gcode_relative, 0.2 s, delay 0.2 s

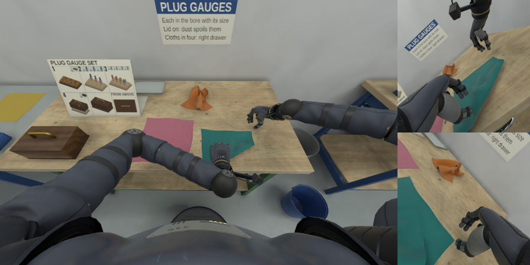R 555 -278 967, 0 0 -100, 95 30 0, 26, tips 15 27 124, 24 67 125, 6 67 126, -10 40 66, -21 39 59. L 376 -98 964, 29 -3 -96, -95 9 -29, 25, tips 15 -27 124, 23 -67 125, 6 -67 125, -10 -40 66, -21 -39 60. Base. Head 0 54. Camera 123 0 1494, 58 0 -81, 0 -100 0

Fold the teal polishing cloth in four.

T1 G91 G1 X-3.9 Y1.3 Z-2.8 A0.0 B0.0 C-1.8 S25.7
T2 G91 G1 X27.4 Y10.0 Z3.8 A0.4 B3.6 C-1.1 S25.4
